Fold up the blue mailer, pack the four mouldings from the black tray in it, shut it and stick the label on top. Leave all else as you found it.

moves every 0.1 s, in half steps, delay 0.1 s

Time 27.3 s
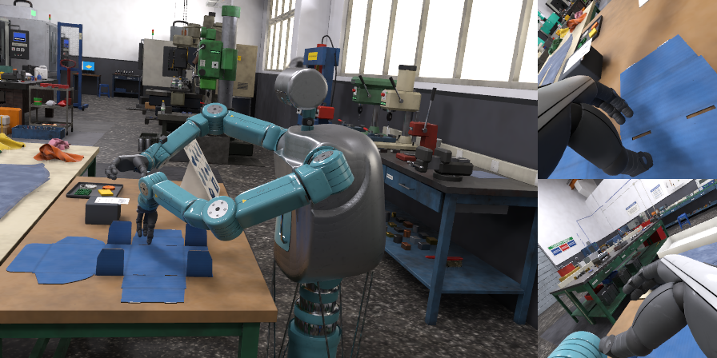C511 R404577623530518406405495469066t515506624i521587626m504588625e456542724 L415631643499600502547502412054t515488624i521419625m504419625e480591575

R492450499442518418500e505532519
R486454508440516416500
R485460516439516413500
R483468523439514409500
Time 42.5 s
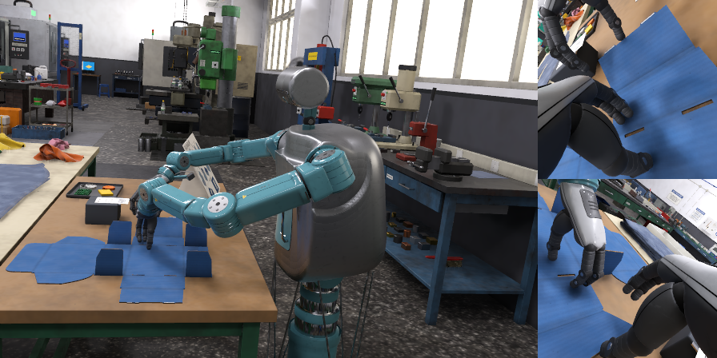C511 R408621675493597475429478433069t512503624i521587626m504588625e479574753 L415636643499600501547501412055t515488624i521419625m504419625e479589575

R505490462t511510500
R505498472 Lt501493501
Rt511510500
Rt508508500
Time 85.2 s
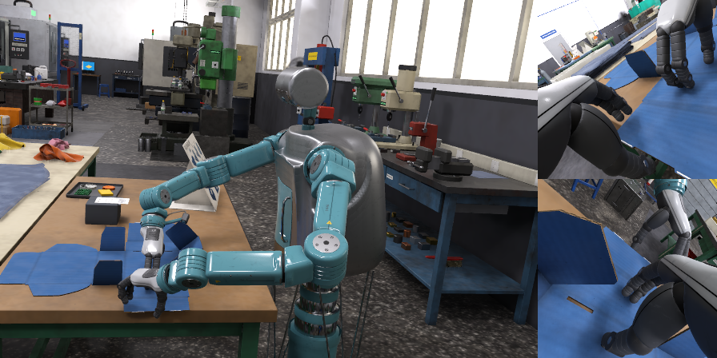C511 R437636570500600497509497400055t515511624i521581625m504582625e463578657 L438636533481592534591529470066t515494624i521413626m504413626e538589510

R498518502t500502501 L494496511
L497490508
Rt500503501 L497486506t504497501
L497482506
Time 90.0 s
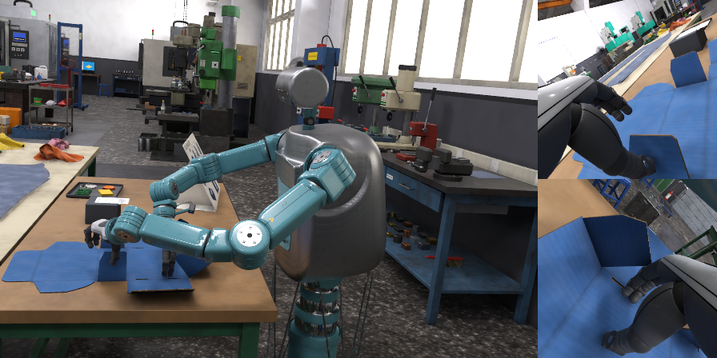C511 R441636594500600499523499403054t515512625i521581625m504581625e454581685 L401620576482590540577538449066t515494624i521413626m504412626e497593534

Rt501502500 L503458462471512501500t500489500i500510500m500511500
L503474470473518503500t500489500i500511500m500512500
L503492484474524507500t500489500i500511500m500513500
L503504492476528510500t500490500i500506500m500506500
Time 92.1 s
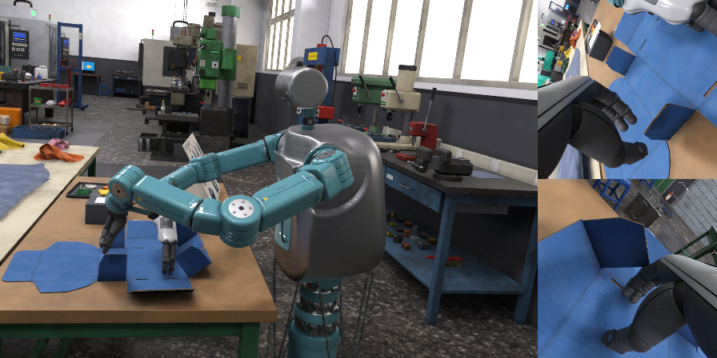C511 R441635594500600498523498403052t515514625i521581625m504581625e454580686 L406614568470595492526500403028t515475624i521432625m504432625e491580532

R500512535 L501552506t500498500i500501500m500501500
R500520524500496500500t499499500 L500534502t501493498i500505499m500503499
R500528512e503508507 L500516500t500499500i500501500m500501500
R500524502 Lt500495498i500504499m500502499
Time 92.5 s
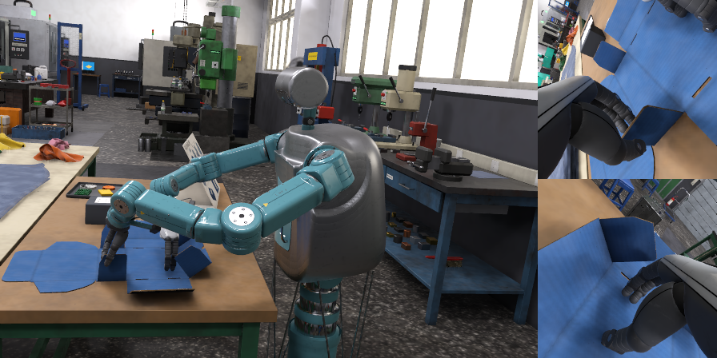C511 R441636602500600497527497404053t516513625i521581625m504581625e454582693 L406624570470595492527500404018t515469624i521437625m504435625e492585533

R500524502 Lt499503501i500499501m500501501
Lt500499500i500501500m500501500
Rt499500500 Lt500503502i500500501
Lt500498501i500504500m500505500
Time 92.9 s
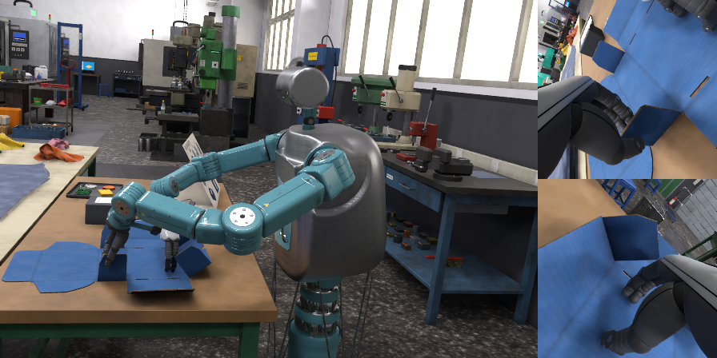C511 R441636602500600498527499404053t516512624i521581625m504581625e454581692 L407625570470595492527500404016t515468624i521438625m504437625e492585533

Lt500497500i500504500m500504500
Lt500494500i500505500m500504500
Lt500495500i500505500m500505500
Lt500496500i500505500
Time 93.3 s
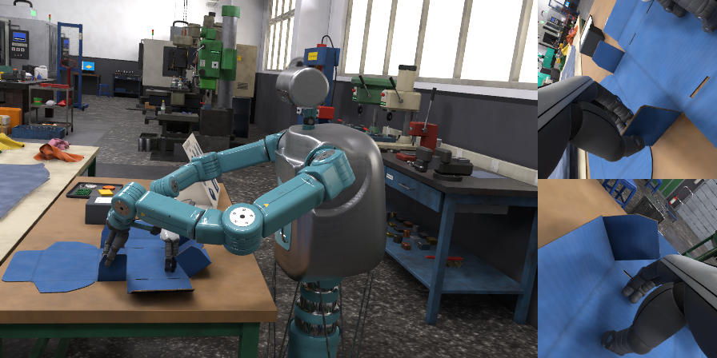C511 R441636602500600499527499404053t516513624i521581625m504581625e454581692 L407625570470595492527500404009t515465624i521442625m504441625e492585533

Rt498499501 Lt500495500i500506500m500505500
Lt500495500m500505500
L506496501500498502500t500499499i500502499m500501500
L513490505499500504500t500492497i499506497m500501499
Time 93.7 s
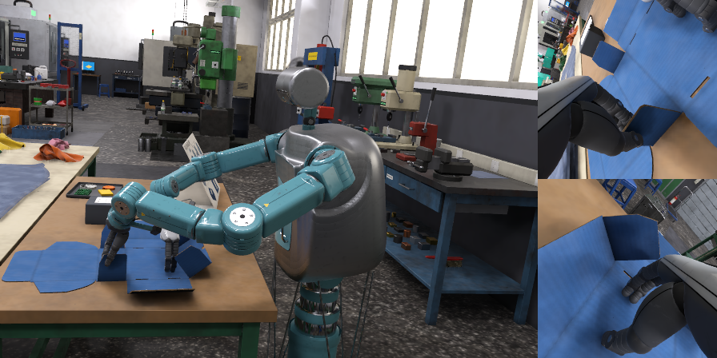C511 R441636602500600499527499404053t516513624i521581625m504581625e454581692 L407625570470595492527500404000t515462625i522446626m504446626e492585533

L525486509499500506500t501485494i499510496m500503498
L531482510499500508500t502482493i499511495m500504497
Rt497499500 L537484511499500508500i499512495
L541486512499500508500t503483494m500504498
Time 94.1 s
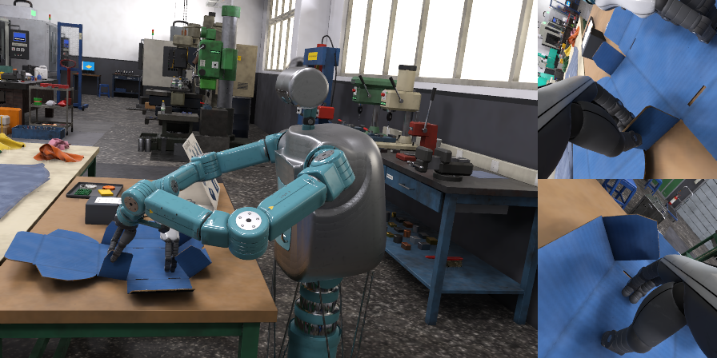C511 R441636602500600499527499404054t516512624i521581625m504581625e454581692 L410622571466594490528500404000t514461624i521447626m504447625e497586529

L544490514498500510500
Rt494499500 L544494516498502510500i498512495
Rt493499500 L544502516499502508500
L544508514499500508500
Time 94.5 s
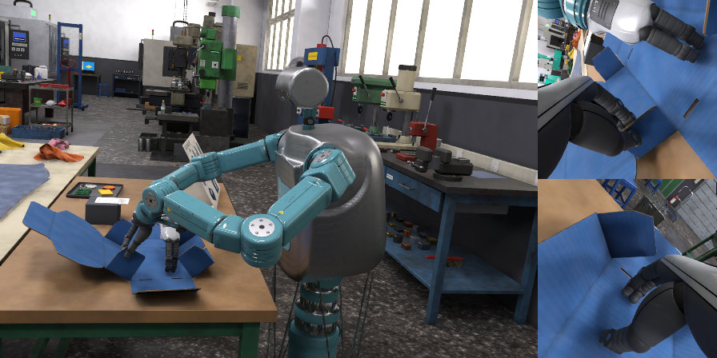C511 R442636602500600499527499404053t518513624i521581625m504581625e454581692 L419620574458590488528500404000t514460624i522447626m504447624e505588523

Rt492498500 L542514514497500508500e535502478
Rt491498500 L541520512497500506500
L537526511499500504500
Rt490498500 L533530510499502504500t506483493i499513495
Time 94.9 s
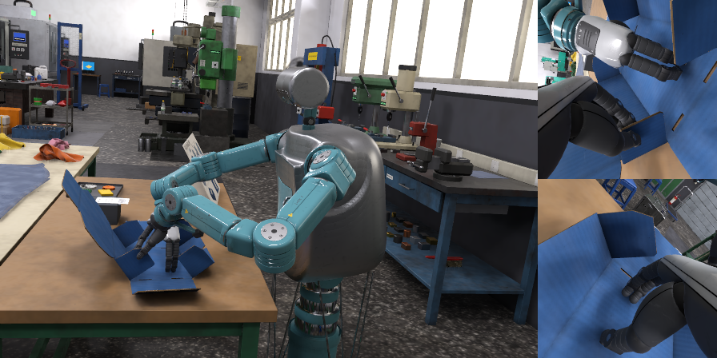C511 R442636602500600499527499404053t518513624i521581625m504581625e454581692 L427621576452587486528500404000t513460624i521447626m504447624e512588518

L529536509499502506500
Rt490498500 L525536507499500506500
Rt490498500 L514528503
hold
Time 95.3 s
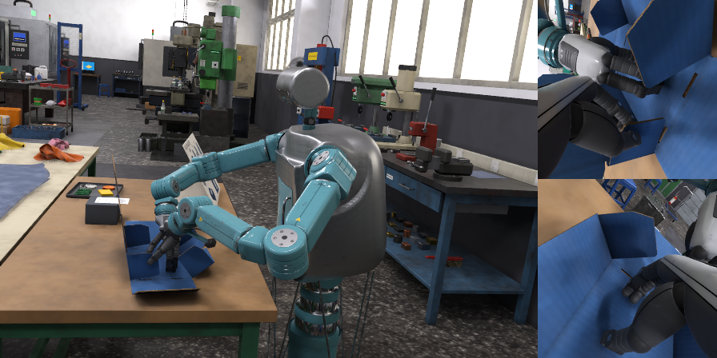C511 R442636602500600499527499404053t517513624i521581625m504581625e454581692 L433625578447584486527501404000t514460624i521447626m504447624e518591517

Rt490498500
hold
R493516507496498501500t494501500i500497501m500498501
R484482519494496511500t497507499i500492500m500492500
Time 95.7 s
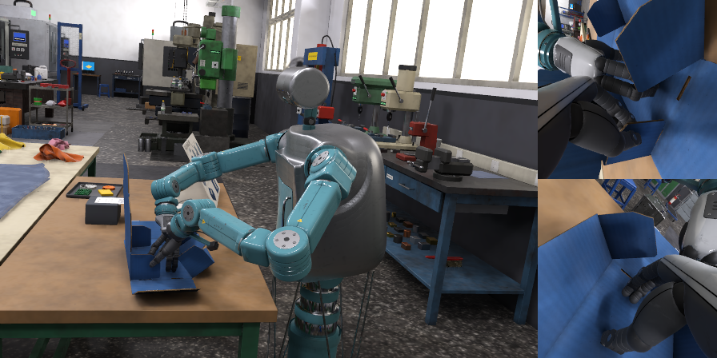C511 R442636602500600499527499404053t516513625i521581625m504581625e454581692 L434627578446583486527501404000t514460624i521447626m504447624e519591516

R473444534494494521500t498511499i500488500m500488500
R469422549491494525500t502508500i500492500m500492500 L498510498498500498500
R466432565493496525500t502506499i500496499m500499499
R457450579494498523500t501499500i500498500m500499500e504468586
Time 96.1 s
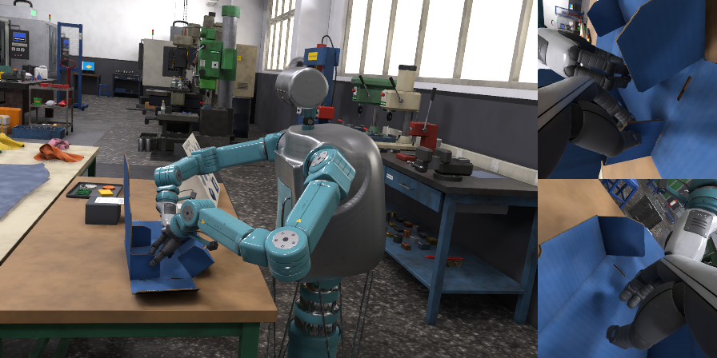C511 R437627608488599496530499405033t514522624i521571625m504571625e452576701 L434627578447583486527501404000t515459624i521447626m504447624e519591516

R453464589494498521500t500503500i500497500m500497500e514474590
R456476594492500521500t501505500i500497500m500498500e524486592
R461482590491500525500t501516496i500490497m500495498e532492591
R477500583491500529500t500499500i501500500m499500500 Lt504484494i499514494m500503499
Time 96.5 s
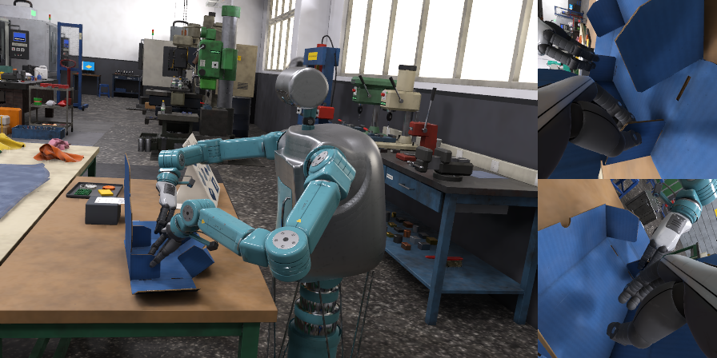C511 R428618626471595490531499405028t515525624i521568625m505569625e455571720 L434627578447583486527501404000t515459624i521447626m504447624e519591516

R491520570490500531500t500505499i500496500m500497500
R502544543490500533500t499493502i500505502m500501501
R507556518490500535500t500502500i500499500m500499500
R513550505489500537500t500496501i500503500m500501500
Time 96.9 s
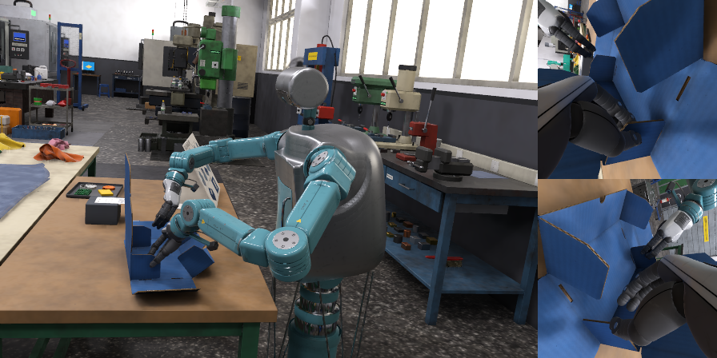C511 R424620641450585483531499405019t515531623i521564625m504567625e464573737 L434627578447583485527501404000t515460624i521447626m504447624e519591516

R518534503489500537500t500497501i500502500m500500501
R512528500495506536500
R501528496502512533500
R483522491502510521500
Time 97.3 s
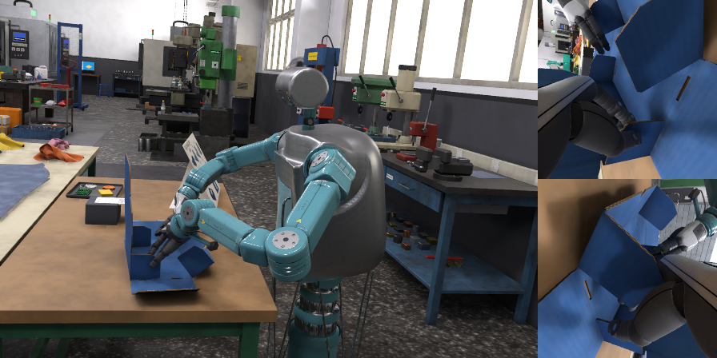C511 R426628641429568479529501404025t515527624i521567625m504567625e472584742 L434627578447583485527501404000t515460624i521447626m504447624e519591516

R467514490
R459514490502502502500
R457518490
R459524488
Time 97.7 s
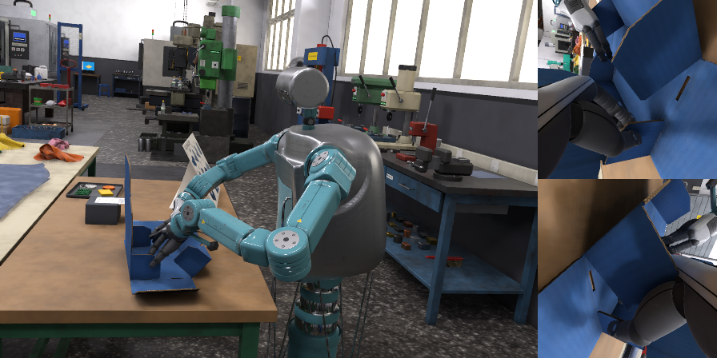C511 R421630639423562483525505403026t515526625i521567625m504567626e472588738 L434627578447583485527501404000t515460624i521447626m504447624e519591516

R459526490t500501500i500498501m500496500
R463530491t500504499i500499500m500498499
R465532493t501512497i500494498m500496498
R469534494499500506500t502520494i499490496m500495497
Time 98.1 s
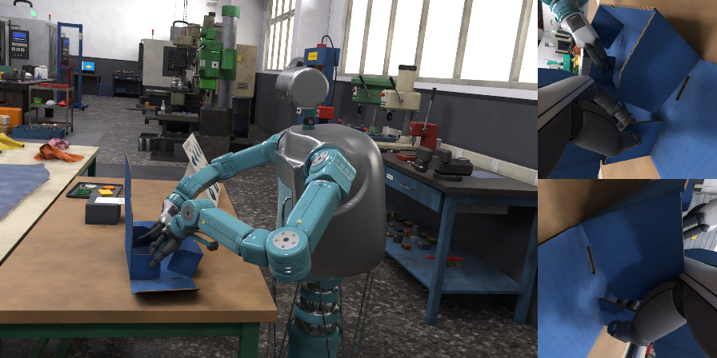C511 R414632637424563484524505403023t515527624i521566626m504565625e467587733 L434627578447583485527501404000t515460624i521447626m504447624e519592516

R474534495t501516495m500496498
R486528499t501514495i500492498m500496499
R495522503t501511496i500494498m500497499
hold
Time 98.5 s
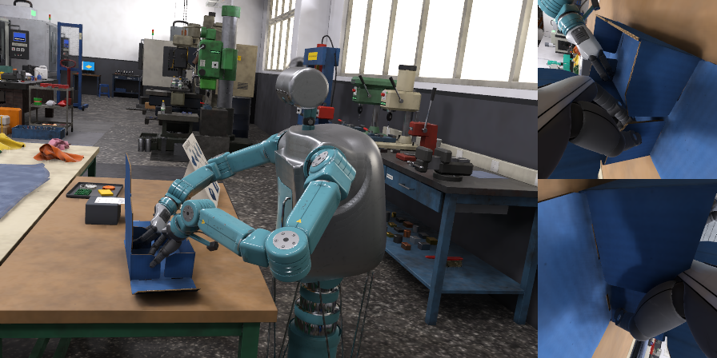C511 R409635635425564485524505403001t517543620i520558622m504560623e465587730 L434627578447583485527501404000t515460624i521447626m504447624e519592516

Rt501511496i500491497m500496499
Rt501511496
Ri500490497
Rt501512495
Lt505484494i499515493
Lt504488496i499511495m501502500
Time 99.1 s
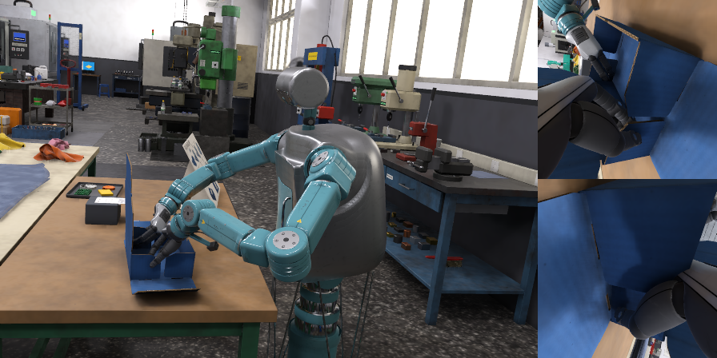C511 R409635635425564485524505403000t517544620i521558623m504557622e465587730 L435627578447583485527501404000t515460624i521447626m504447624e519592516

Lt501496499i499504499m500501500
Lt499500500i499499500m500499500
Lt500501500i500499500
Lt500502500i500498500m500498500
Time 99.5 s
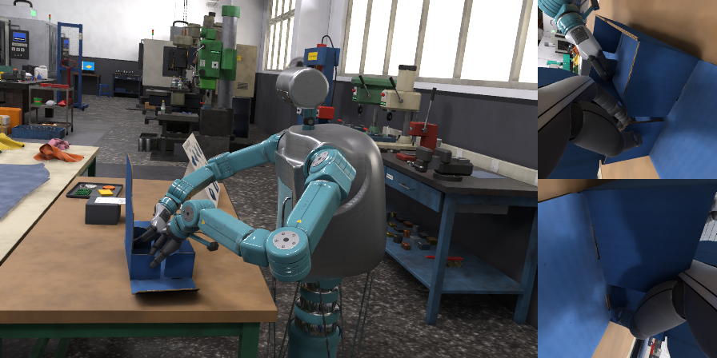C511 R409635635425565485524505403000t517545620i521558623m504557622e465587730 L435628578447584485527500404000t514461624i521446626m504446625e519592516

Lt500502500i500498500m500497500
Lt500506500i500493500m500494500
Lt501510500i500489500m500491500
Lt501508500i500491499
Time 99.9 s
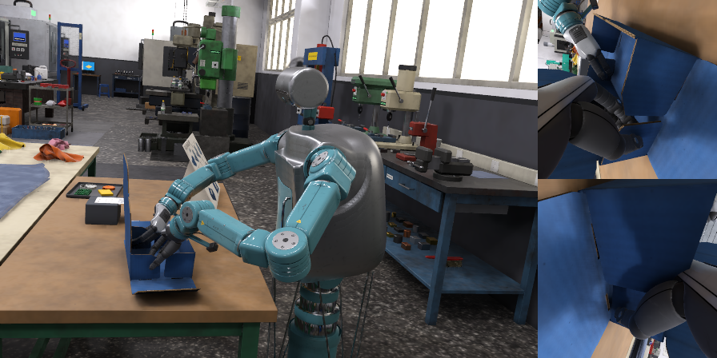C511 R409635635425564484524505403000t517544620i521558623m504557622e465587730 L434628578447584485527500404009t514465624i521441626m504441625e519592517

hold
Li500499500
hold
L498496500500498498500t500503500i500498500m500497500
L498470498506494487500t500508500i500492500m500491500
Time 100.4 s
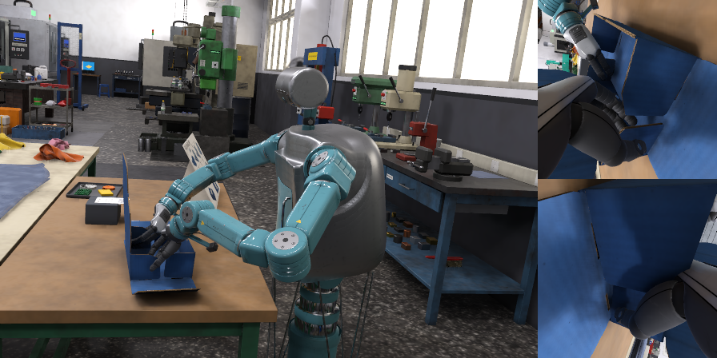C511 R409635635425564484524505403000t517544620i521558623m504557623e465587730 L434628578447584485527500404022t515472624i521434626m504435625e519592517

L501442496511490474500t500513500i500487500m500486500
L503430494514488468500t500513500i500487500m500487500
L503434492514486468500t500509500
L510452481517482475500
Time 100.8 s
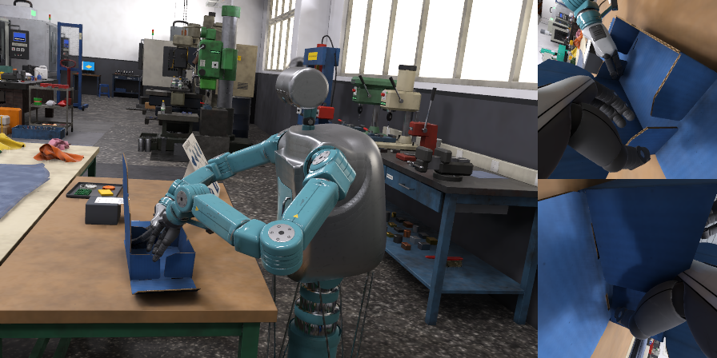C511 R409635635425564484524505403000t517545620i521558623m504557623e465587730 L435618577462592488533502406046t515483624i521423626m504422625e514587516

L516474470517476483500
L524492460518472489500
L527502454520470491500
L529506452520470493500
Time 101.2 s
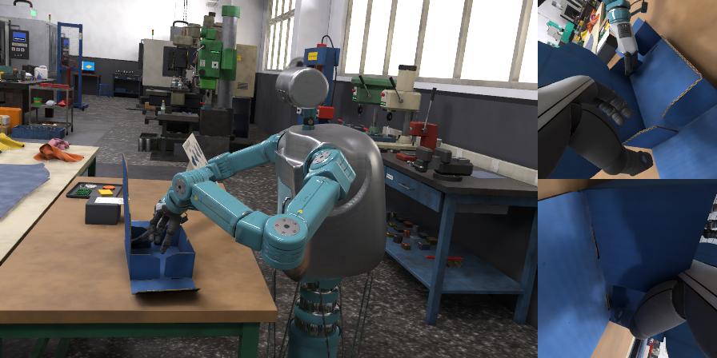C511 R409635635425564484524504403000t517544620i521558623m504557623e465587730 L440611572476597496549508413054t515487624i521419625m504419625e517583513

L529508452520470493500
L529508454521468494500
L529508454521468494500
L527506454520470493500
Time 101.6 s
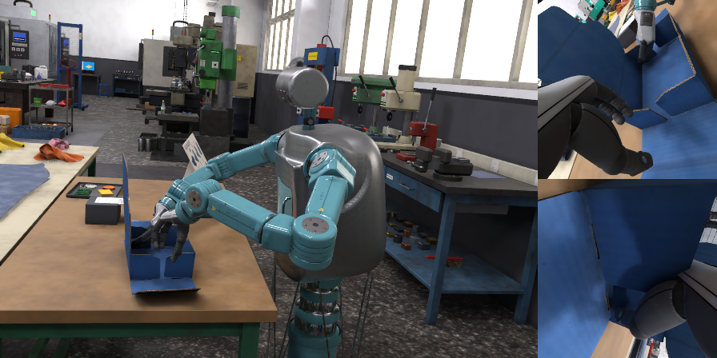C511 R409635635425564484524504403000t517544620i521558623m504557623e465587730 L445612563480598504566516426054t515487624i521419625m504419625e532579507

L526506456520470493500
L522510455520470493500
L518514457520470491500
L514518458520470490500
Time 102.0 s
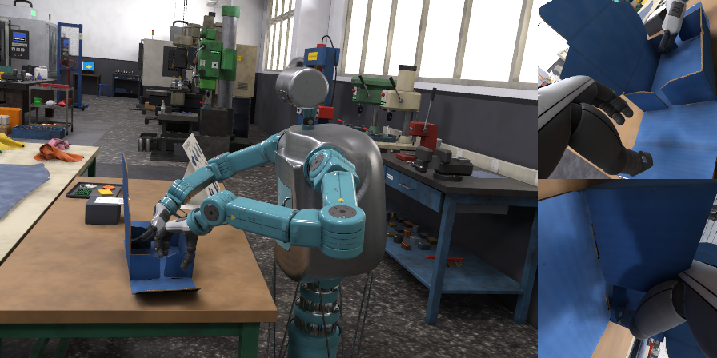C511 R409635635425564484524504403000t517544620i521558623m504557623e465587730 L452614553483597516583523449054t515487624i521419625m504419625e545570503

L510522457520470490500
L504526456520470490500
L500530457520472490500
L498532457521472488500
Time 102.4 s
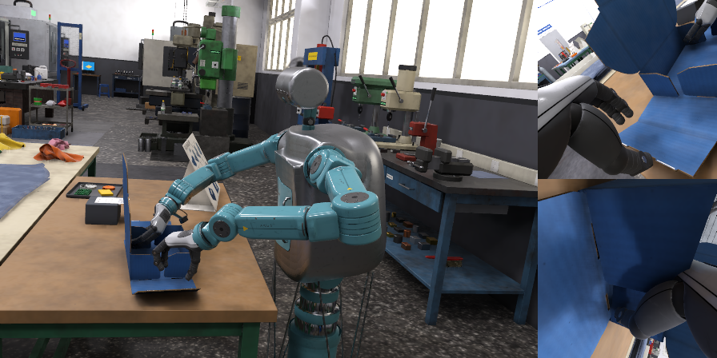C511 R409635635425564484524504403000t517544620i521558623m504557623e465587730 L455618544485595527593523472054t515487624i521419625m504419625e551563502

L497532459521472488500
L497532463521474488500
L495536473518476489500
L494542491514480492500
